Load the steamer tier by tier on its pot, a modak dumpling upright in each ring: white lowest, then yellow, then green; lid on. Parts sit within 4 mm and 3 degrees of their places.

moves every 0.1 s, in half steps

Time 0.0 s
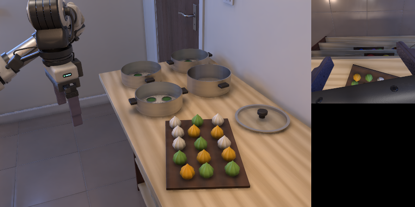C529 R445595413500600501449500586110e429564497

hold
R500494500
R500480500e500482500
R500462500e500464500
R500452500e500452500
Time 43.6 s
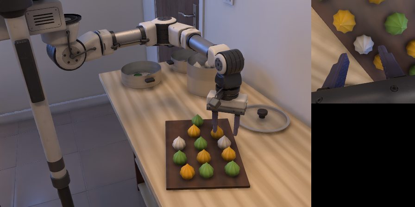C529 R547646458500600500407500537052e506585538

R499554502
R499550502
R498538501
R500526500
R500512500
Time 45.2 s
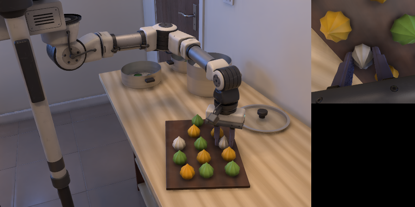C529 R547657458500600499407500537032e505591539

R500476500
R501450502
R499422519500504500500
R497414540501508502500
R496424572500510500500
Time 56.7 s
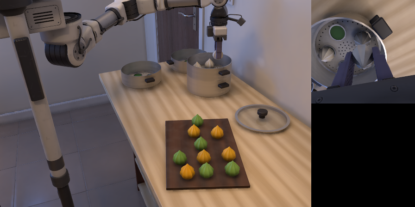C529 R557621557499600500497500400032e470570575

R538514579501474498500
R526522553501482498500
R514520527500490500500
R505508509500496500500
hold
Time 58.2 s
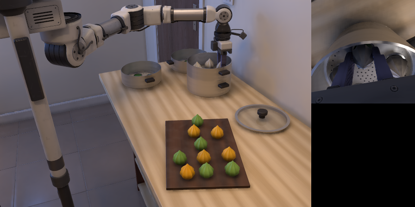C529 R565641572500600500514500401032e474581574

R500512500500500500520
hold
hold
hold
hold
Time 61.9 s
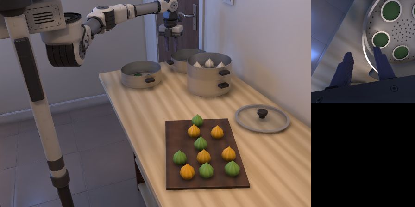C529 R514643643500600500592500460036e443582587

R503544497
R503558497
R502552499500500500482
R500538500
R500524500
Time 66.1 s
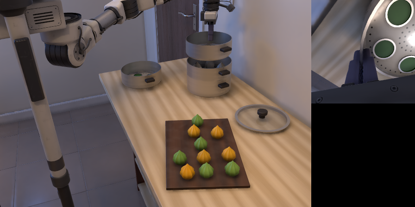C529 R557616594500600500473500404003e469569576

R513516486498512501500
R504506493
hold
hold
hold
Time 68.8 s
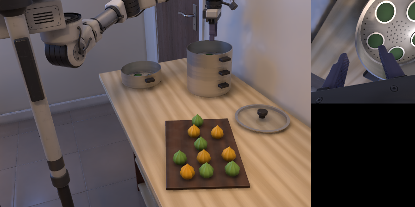C529 R557610588500600500468499405052e470567575

R473472408498504501500
R468494391498504501500e466498518
R468500382498504501500e471500515
R467502380500504500500e480500510
R465502381500504500500
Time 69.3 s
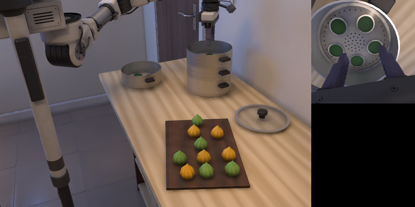C529 R549608561500600500464500407052e462564578

R465502381498504501500
R465502381498504501500
R467508380499504502500
R468516382499504502500
R469532388498504501500
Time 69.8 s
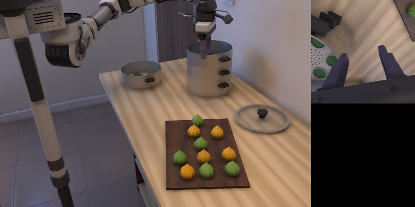C529 R542610535499600500462500408052e463563577

R471548394498506501500
R470560398
R471564400500504500500
R471564400500504500500
R471564400500504500500
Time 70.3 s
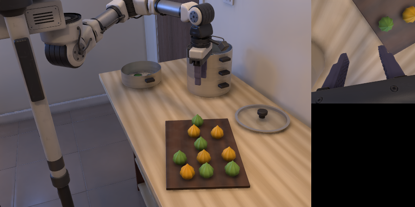C529 R534625507500600500458500409052e472567574

R471562400500504500500
R471562400498504501500e558530462
R471562400498504501500e559536460
R474562403499504498500e559532454
R476552419499504498500
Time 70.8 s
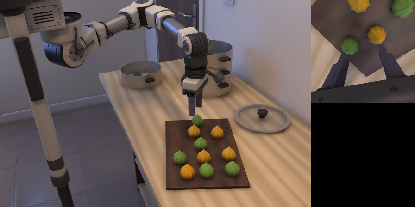C529 R527641482500600500455500411052e486574564

R483540440
R491522469
R497508488500502500500
hold
hold
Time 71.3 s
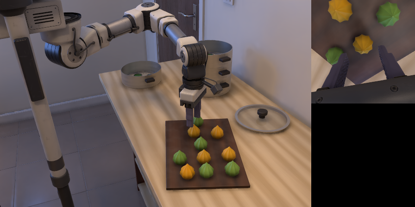C529 R525645476500600500453500412052e491576559

hold
R502522499
R502544499
R500554500
R500550500
R500538500
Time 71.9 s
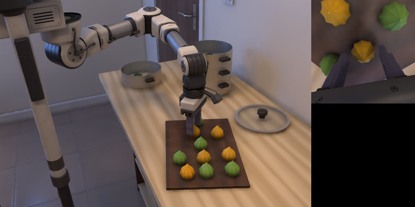C529 R525654476500600500453500412052e492580559

R500524500
R501512502
hold
R500500500
R500498500500500500478
hold
R500500500
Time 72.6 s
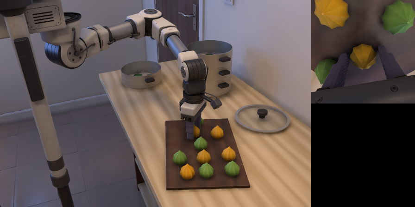C529 R525657476500600500453500412052e492582559

hold
hold
hold
hold
hold
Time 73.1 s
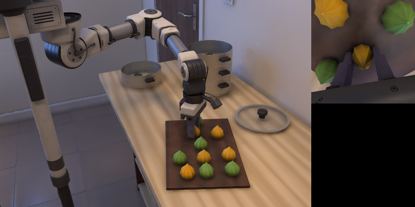C529 R525657476500600500453500412034e492582559

hold
hold
R501474502
R502448506
R504422528
R505412553
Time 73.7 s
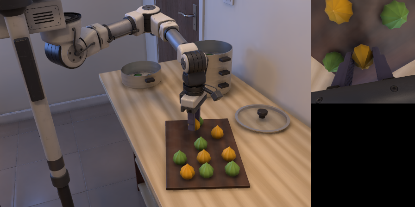C529 R525649478500600500453500412032e490577560

R511414580
R513426596
R516436604
R514438604
R514438604e435488540
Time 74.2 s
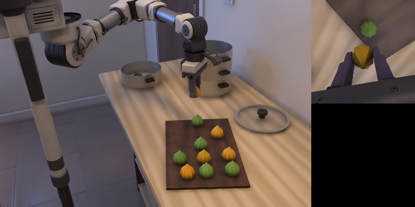C529 R528632499500600500453500412032e473568573

R514438606500500500500e435488536
R514440606
R516440606
R516440604
R514442606
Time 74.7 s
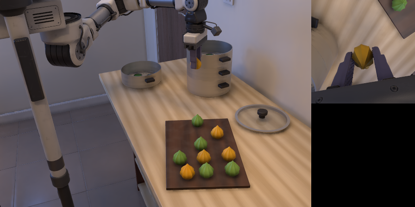C529 R532615528500600500453500412032e459565580

R514450611
R515462614
R518478618
R516492620
R516502620502502499500
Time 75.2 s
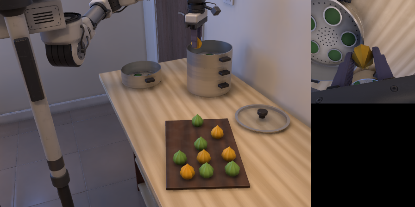C529 R536606556500600499453499412032e451563583

R515504616
R513514594
R509522566
R506520534
R501508512
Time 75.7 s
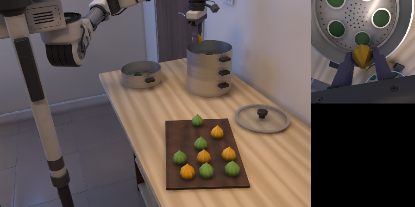C529 R539609576500600500452499412032e450566584

hold
hold
hold
R500528500
R500556500
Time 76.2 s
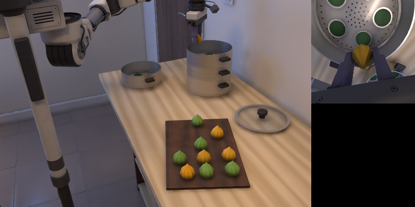C529 R539610577500600500452500412032e450567584

R500576500
R500570500
R500556500
R500538500
R500522500
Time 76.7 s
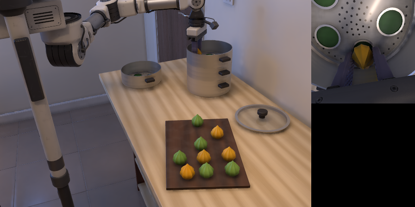C529 R539627577500600500452500412032e449574585

R500512500500500500520
hold
hold
hold
hold
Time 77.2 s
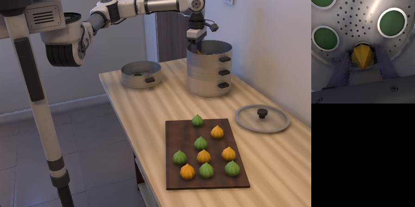C529 R539628577500600500452500412049e449575585

hold
hold
hold
R500476500
R499448498
R501418496
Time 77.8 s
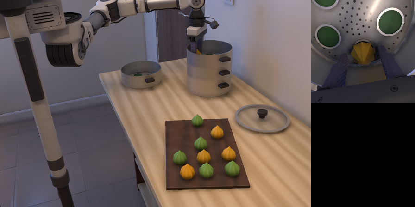C529 R539626577500600500452500412052e449573585

R502408485500502500500
R504426455500504500500
R504456422500508500500e516482491
R505484396500510500500
R506496384500512500500
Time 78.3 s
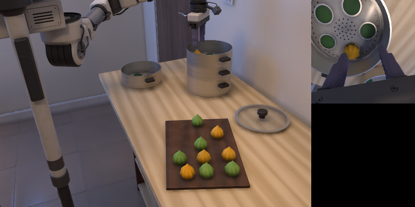C529 R539609563500600500448500414052e452566583

R506500379498512501500
R506502377498510501500
R506510379500510500500
R507520381500510500500
R507536388498512501500
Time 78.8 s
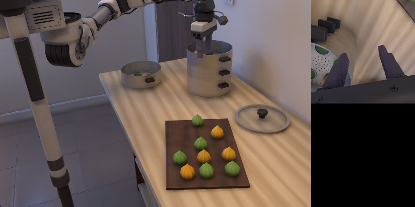C529 R541611533500600501441501420052e463564578

R507550394498512501500
R505560396500510500500
R505562396500510500500
R505562396500512500500
R505562396498512501500
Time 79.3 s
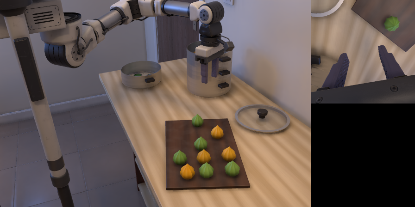C529 R542623510500600500434500425052e478569570

R505560396500510500500
R505560396500510500500e562532449
R505560396499512498500e562536442
R506560400498510499500
R504550415498508501500
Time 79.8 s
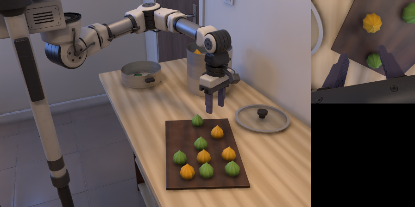C529 R543638484500600501427500432052e494577556

R503538439500506500500
R501520468
R501506489499502498500
hold
R500500500
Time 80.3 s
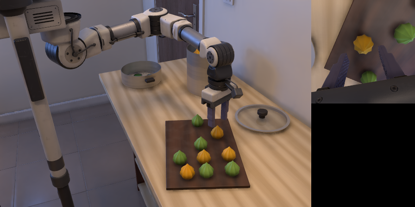C529 R544645473500600500424500435052e498579550

hold
R500512500
R500532500
R499548498
R499552498
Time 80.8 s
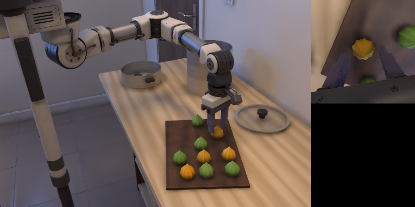C529 R544652472500600500424500435052e499582550

R500544500
R501532502
R498518501
hold
R500502500
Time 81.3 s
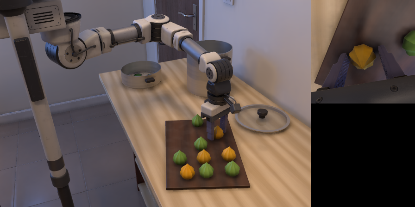C529 R544658472500600500424500435052e499585550

hold
R500500500500500500478
R500498500
hold
hold
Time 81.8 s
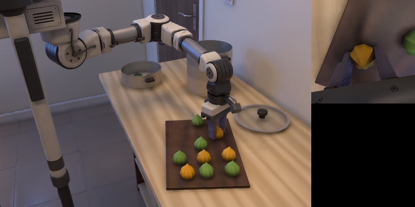C529 R544657473500600500424500435036e499585550

hold
hold
hold
hold
R501476502
R502452506
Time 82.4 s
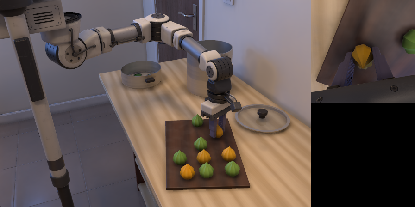C529 R544655473500600500424500435032e499585550

R505428530500504500500
R508422556500506500500
R511422582500508500500
R512430592500508500500
R514436598500510500500
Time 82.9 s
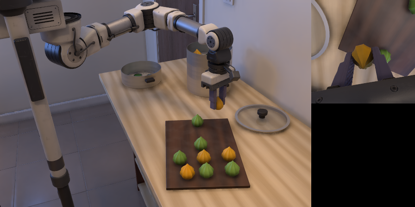C529 R546638487501600500421500439032e491575559

R516438599501510502500
R517436601501508502500e457484538
R515436600500508500500e454482536
R515436600500508500500
R515436600502508499500
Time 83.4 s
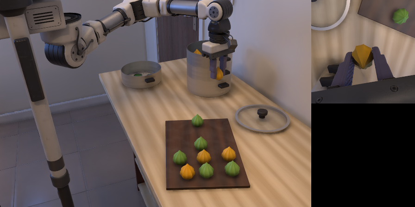C529 R550622512500600499416500445032e479570569

R515438600502508499500
R515438602502510499500
R516446604500510500500
R517456608500508500500
R516476612500508500500
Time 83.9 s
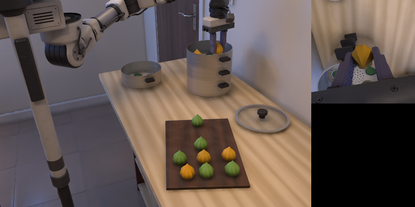C529 R554608538500600500412500452032e472564573

R516494612502508499500
R514514592502508499500
R510524564
R505518532
R501506512
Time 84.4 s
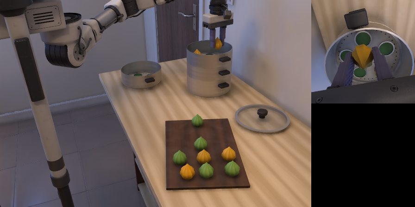C529 R557610558500600500410500456032e469567575

R500500500
hold
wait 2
R500528500
R500556500
R501574502
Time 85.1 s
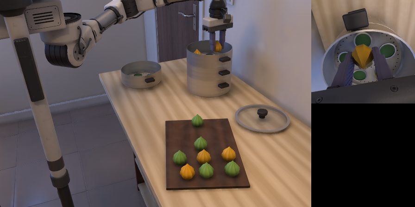C529 R557615558500600500410500456032e469569576

R500570500
R500556500
R500538500
R500522500
R500512500500502500520
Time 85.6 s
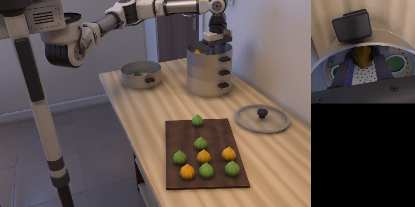C529 R557628558500600500410500456032e468575577

hold
R500500500500500500500
hold
hold
hold
hold
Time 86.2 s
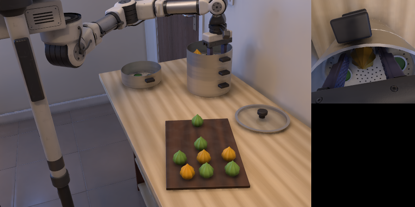C529 R557628558500600500410500456052e468575577

hold
R500478500
R500452500
R501420496
R500408485500502500500
R496424459500504500500
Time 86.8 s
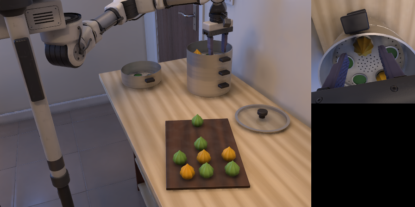C529 R557615557500600500410500457052e469569576

R494456429500506500500
R492486402501508502500
R493502390500508500500
R492520386498508501500
R492532388498508501500e534518482
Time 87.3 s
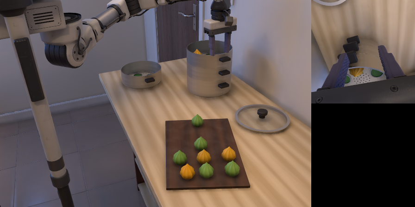C529 R555610534501600500407501462052e474565572

R492540388499510502500
R492542388500510500500
R491542390500508500500
R491542392500508500500
R491542392498508501500
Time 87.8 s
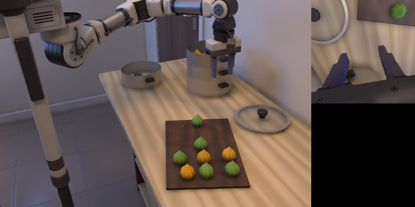C529 R553620509500600500405500469052e484569565

R491542392498508501500
R491542392500508500500
R491540390500510500500
R491542390500510500500
R493542390499508498500
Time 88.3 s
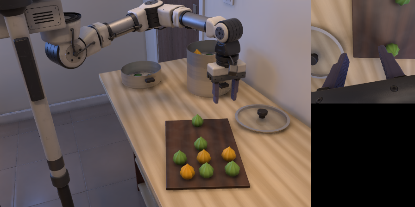C529 R550631479500600500403500477052e497573552

R493542392499508498500
R491540392498508501500
R491540392498508501500
R493540396500508500500
R493534412500508500500
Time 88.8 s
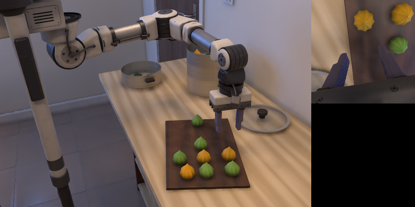C529 R548642452500600500401500484052e508578533

R494524435
R498512465499502498500
hold
hold
R498500501
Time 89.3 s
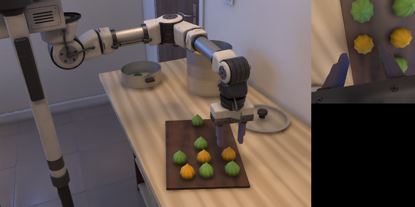C529 R548645443500600500401500486052e511580525

hold
R500512500
R500534500e501528502
R498550499e501536502
R498554499e500528500
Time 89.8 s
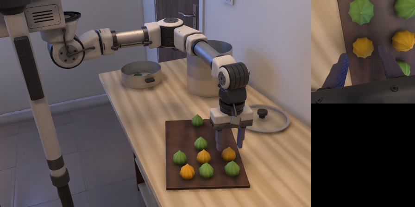C529 R548650443500600500401500486052e511584525

R500544500
R500530500
R500518500
hold
hold
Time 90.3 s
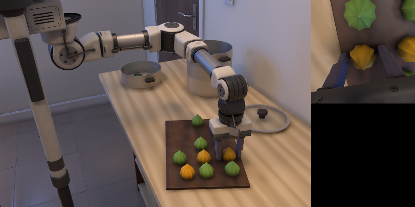C529 R547658443500600500401500486052e511587525

hold
R500500500500500500478
hold
hold
hold
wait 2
